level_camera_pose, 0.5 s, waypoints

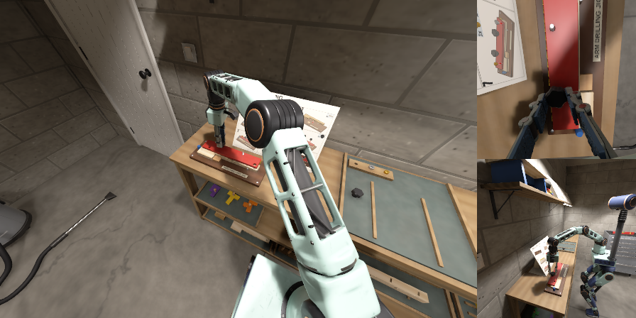R -85 521 578, 0 100 0, -26 0 -96, 35. Base. Camera 608, 0 75 66, 100 0 0
R479630395500600500474500404035 B500500500

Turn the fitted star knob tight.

R479630394500600499449499414048
